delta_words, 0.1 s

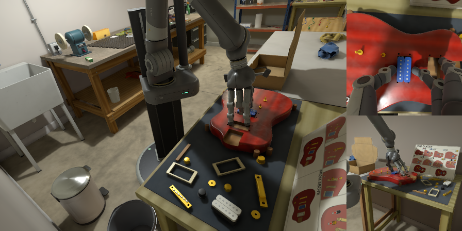R 248 456 651, 21 96 -16, -56 -2 -83, 39, tips 0 -33 175, 30 95 176, 0 30 178, -30 102 174. Base. Camera 1386, -7 58 81, 99 11 0

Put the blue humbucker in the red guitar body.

R right 0 tipaway 0 open 9t500494501i500519489m500504500r500511492 B500500500
